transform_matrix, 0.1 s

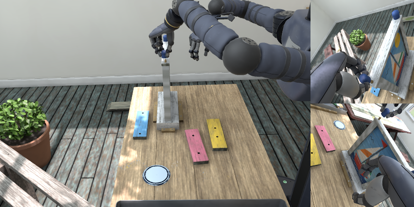R 430 -209 262, 0 0 -100, 74 67 0, 47, tips 15 16 124, 24 78 126, 6 78 125, -10 40 66, -21 39 60. L 586 -10 358, 0 0 -100, -80 61 0, 12, tips 16 -32 124, 25 -60 125, 6 -58 125, -10 -43 56, -22 -42 51. Base. Camera 524 1023 779, 9 -84 -53, -100 -7 -5
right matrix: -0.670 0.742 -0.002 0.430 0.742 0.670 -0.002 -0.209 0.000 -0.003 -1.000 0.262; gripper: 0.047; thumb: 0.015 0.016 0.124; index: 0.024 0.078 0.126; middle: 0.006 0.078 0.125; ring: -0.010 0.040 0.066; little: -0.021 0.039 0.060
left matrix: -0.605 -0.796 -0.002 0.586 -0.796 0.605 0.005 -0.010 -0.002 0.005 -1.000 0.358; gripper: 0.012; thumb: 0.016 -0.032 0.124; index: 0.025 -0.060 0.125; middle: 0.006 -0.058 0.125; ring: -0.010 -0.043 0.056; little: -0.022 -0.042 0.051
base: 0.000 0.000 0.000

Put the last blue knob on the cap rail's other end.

right matrix: -0.670 0.742 -0.001 0.430 0.742 0.670 -0.001 -0.210 0.000 -0.002 -1.000 0.262; gripper: 0.048; index: 0.024 0.077 0.125; middle: 0.006 0.079 0.126; ring: -0.010 0.040 0.065
left matrix: -0.606 -0.796 -0.001 0.586 -0.796 0.606 0.004 -0.012 -0.003 0.004 -1.000 0.359; gripper: 0.000; thumb: 0.019 -0.058 0.114; index: 0.022 -0.045 0.119; middle: 0.005 -0.046 0.119; little: -0.021 -0.041 0.051
